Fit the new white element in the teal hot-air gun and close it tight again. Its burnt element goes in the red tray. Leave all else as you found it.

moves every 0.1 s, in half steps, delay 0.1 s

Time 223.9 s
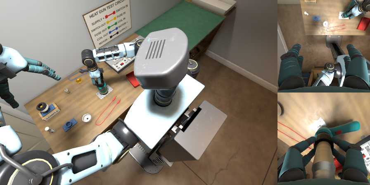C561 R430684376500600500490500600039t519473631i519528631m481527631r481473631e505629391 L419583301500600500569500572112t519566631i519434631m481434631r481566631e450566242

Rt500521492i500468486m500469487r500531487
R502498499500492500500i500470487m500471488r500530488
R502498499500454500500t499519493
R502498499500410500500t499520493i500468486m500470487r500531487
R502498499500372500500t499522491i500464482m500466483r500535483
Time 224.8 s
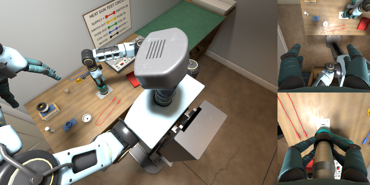C561 R430684376500600500425500566033t519475630i519525630m481524630r481476630e505629391 L419583302500600500569500572112t519566631i519434631m481434631r481566631e450566242

R504498499500344500500
R504498499500344500500
R504498499500344500500e497496497
R504498499500344500500
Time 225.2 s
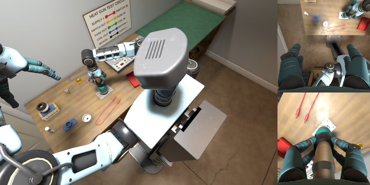C561 R429684376500600500401500489033t519475630i519525630m481524630r481476630e505629391 L419583302500600500569500572112t519566631i519434631m481434631r481566631e450566242

R504498499500344500500
R504498499500344500500
R504498499502344499500
R504498501502344499500e494494496
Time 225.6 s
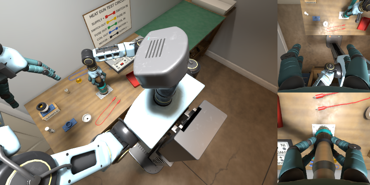C561 R429683376499600500441499419033t519475630i519525630m481524630r481476630e505628391 L419583302500600500569500572112t519566631i519434631m481434631r481566631e450565242

R504498501502344499500
R504498501500344500500
R504498501500344500500
R504498501500344500500e499494498
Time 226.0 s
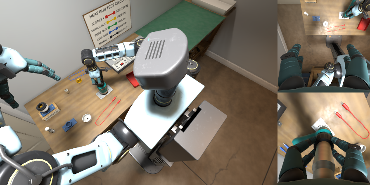C561 R429683376500600500520500402033t519475630i519525630m481524630r481476630e505628391 L419583301500600500569500572112t519566631i519434631m481434631r481566631e450566242

R504498501502344499500
R504498501503344501500
R505498502500350500500t499520493i500467485m500469486r500531486
R505498502500386500500t500507498i500488497m500489497r500511497
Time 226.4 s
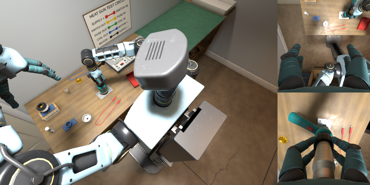C561 R429683376500600500585500448033t519475630i519525630m481524630r481476630e505627391 L419583301500600500569500572112t519566631i519434631m481434631r481566631e450566243

R503498503500428500500t500499500i500501500m500501500r500499500
R503498501501464502500t500497500i500503500m500503500r500497500
Rt500496500i500504500m500504500r500496500
Ri500503500
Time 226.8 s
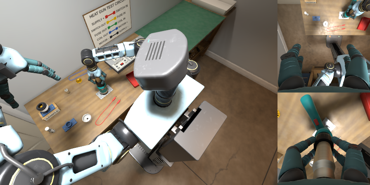C561 R430683376500600500600500496037t519473630i519527631m481526630r481473630e505628391 L419583301500600500569500572112t519566631i519434631m481434631r481566631e450566243

hold
Ri500502500m500502500
Rt500499500i500502500m500503500r500498500
R504498501500508500500t499498501i500502500
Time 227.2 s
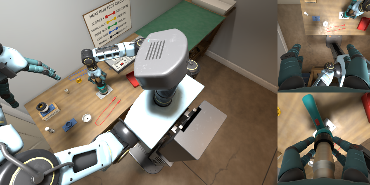C561 R429683376500600500600500498043t519470630i519530631m481529630r481471630e505628391 L419583302500600500569500572112t519566631i519434631m481434631r481566631e450566243

R504498501500548500500
R504500501500592500500m500502501r500498501e502496499
R504500501500630500500
R502500499500646500500
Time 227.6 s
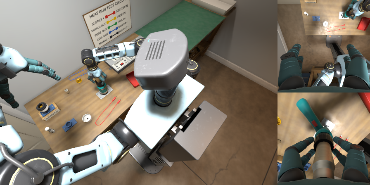C561 R430683376500600500596500472047t518468631i519531631m481532631r481469631e505628391 L419583302500600500569500572112t519566631i519434631m481434631r481566631e450566243

R504500499500654500500
R502498499500656500500e499502496
R504498501500658500500
R503498501500658500500
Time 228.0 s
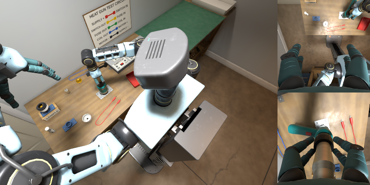C561 R430683376500600500546500411047t518468631i519531631m481532631r481468631e505628391 L419583302500600500569500572112t519566631i519434631m481434631r481566631e450566242

R504500501500658500500e497496499
R504500499500656500500
R504498499500656500500
R503498501500656500500
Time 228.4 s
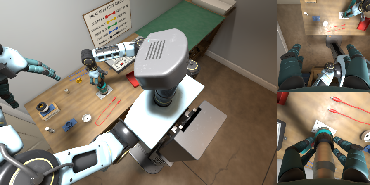C561 R430683376500600500465500406047t518468631i519531631m481532631r481468631e505628391 L419583301500600500569500572112t519566631i519434631m481434631r481566631e450566243

R503498501500658500500
R503500501501658502500e497500499
R504500499501658502500
R504500499501658502500
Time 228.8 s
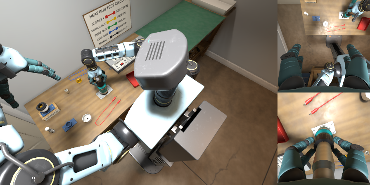C561 R429683376500600500407500464047t518468631i519531631m481532631r481468631e505628391 L419583302500600500569500572112t519566631i519434631m481434631r481566631e450567243

R504500499500656500500
R504500501500656500500
R503498501500656500500e501504497
R504498501501658502500
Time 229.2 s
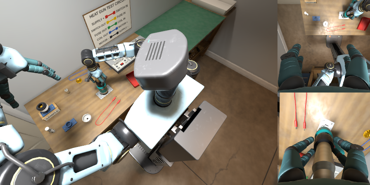C561 R430683376500600500410500544047t518468631i519531631m481532631r481468631e505629391 L419583302500600500569500572112t519566631i519434631m481434631r481566631e450567243

R504498501501658502500e500500500
R504500501500650500500
R504500499500610500500
R502500499500566500500
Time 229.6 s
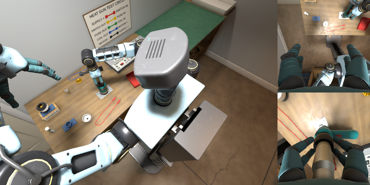C561 R430683376500600500471500596047t518468631i519531631m481532631r481468631e505629391 L419583302500600500569500572112t519566631i519434631m481434631r481566631e450566242

hold
Rt500506501i500495501m500494500r500506500
Rt500503500i500496500m500495499r500505499
Rt500513497i500481496m500480495r500520495
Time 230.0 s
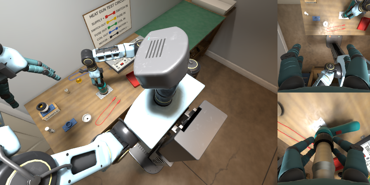C561 R429683376500600500491500600043t518471631i519530631m481531631r481470631e505629390 L419583302500600500569500572112t519566631i519434631m481434631r481566631e450565242

Rt500501500i500495500m500495500r500505500
Rt500503500i500496500m500496500r500504500
Rt500514496i500479493m500479493r500521493
Rt500526490i500463483m500463483r500537483
Rt500530486i500457476m500457476r500543476
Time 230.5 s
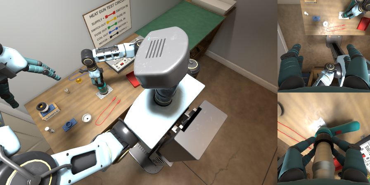C561 R429683376500600500491500600036t518473631i519525631m481526631r481474631e505629390 L419583302500600500569500572112t519566631i519434631m481434631r481566631e450565242

R504498501500492500500t500528488
R504498501500454500500
R504498501498408501500e501494502
R504498501498372501500
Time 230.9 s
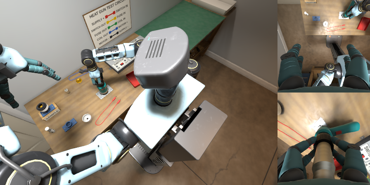C561 R430683376501600500486500599032t520476630i519524631m481524630r481476630e505629390 L419583302500600500569500572112t519566631i519434631m481434631r481566631e450565242

R504498501498354501500
R504498501500348500500
R504498499500344500500e499498498
R504498501500344500500
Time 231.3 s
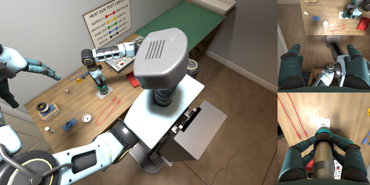C561 R429683376500600500425500566031t520476630i519524631m481524630r481476630e505629391 L419583302500600500569500572112t519566631i519434631m481434631r481566631e450566242

R504498501500344500500
R504498501499344498500e497492497
R504498501499344498500
R504496501499344498500
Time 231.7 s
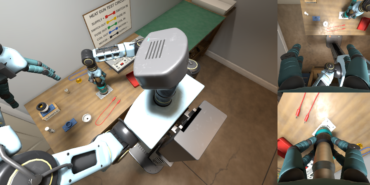C561 R429683376500600500401500489031t520476630i519524631m481524630r481476630e505628391 L419583301500600500569500572112t519566631i519434631m481434631r481566631e450566242

R504498501500344500500
R504498501500344500500
R504498501500344500500e497496497
R504498501500344500500
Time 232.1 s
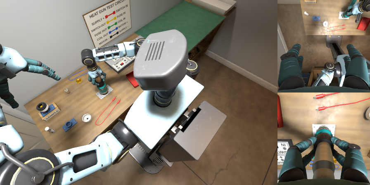C561 R429683376500600500441500419031t520476630i519524631m481524630r481476630e505628391 L419583301500600500569500572112t519566631i519434631m481434631r481566631e450567243

R504498501500344500500
R504498501502344499500
R504498501502344499500e499496496
R504498501502344499500
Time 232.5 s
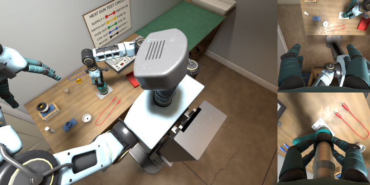C561 R430683376500600499520500402031t520476630i519524631m481524630r481476630e505628391 L419583302500600500569500572112t519566631i519434631m481434631r481566631e450566243

R504498501500344500500
R504498501500344500500
R503498501500350500500t499520493i501467484m501467485r501533485
R503498501501386502500t500507499i500488497m500488497r500512497e495492498
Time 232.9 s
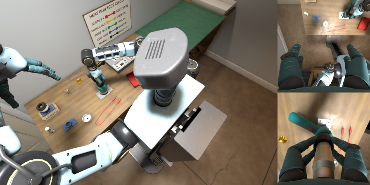C561 R430683376500600499586500448031t520476630i519524631m481524630r481476630e505628391 L419583302500600500569500572112t519566631i519434631m481434631r481566631e450566242

R503498501501428502500t500499500i500501500m500501500r500499500
Rt500497500i500503500m500503500r500497500
R504498501500486500500t500496500i500505500m500504500r500495500
Rt499494500i500506500m500506500r500494500
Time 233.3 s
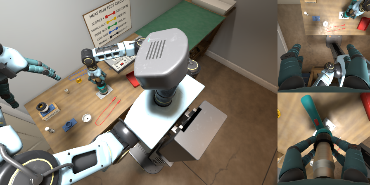C561 R430683376500600500600500496036t520474630i519526631m481527631r481473631e505627391 L419583301500600500569500572112t519566631i519434631m481434631r481566631e450566242

Rt499494501i500506500m500506500
Rt499497501i500503500m500504500
Rr500499500
R502496499
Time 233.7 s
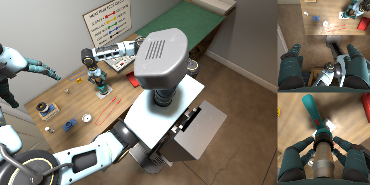C561 R430683376500600500600500498048t519468631i519532631m481532631r481468631e505626391 L419583302500600500569500572112t519566631i519434631m481434631r481566631e450566243

R502484499
R502470499t500506500i500494500m500494500r500506500
R504464499t500502500i500498500m500498500r500502500
R504466499t500506499i500490499m500490499r500510499
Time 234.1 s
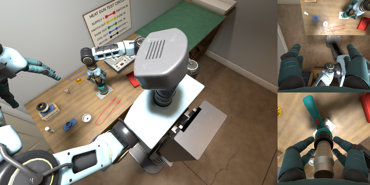C561 R429680376500600500600500498043t519471631i519530631m481531631r481470631e505626391 L419583302500600500569500572112t519566631i519434631m481434631r481566631e450566242

R504476499t500505500i500495500m500495500r500504500
Rr500504500
Rt500504501i500496501m500496501r500504501
Rt500504500m500496500
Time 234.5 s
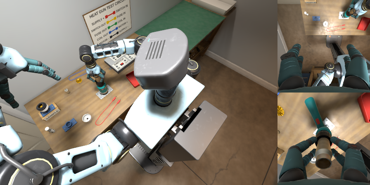C561 R430677376500600500600500498032t519476631i519524631m481525631r481475631e505624391 L419583302500600500569500572112t519566631i519434631m481434631r481566631e450566242

Rt500505498i500492498m500492498r500507498
Rt500502500i500498500m500498500r500502500
Rt500506500i500494500m500495500r500505500
Rt500503501i500498501m500498501r500502501
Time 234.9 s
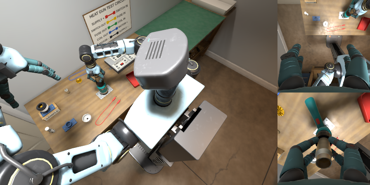C561 R430677376500600500600500498023t519480630i519519630m481520630r481480630e505624391 L419583302500600500569500572112t519566631i519434631m481434631r481566631e450566242

Rt500504499i500493498m500493499r500507499
Rt500504500i500496500m500497500r500504500
Rt500505500i500495500m500496500r500504500
Ri500502501m500500501r500499501
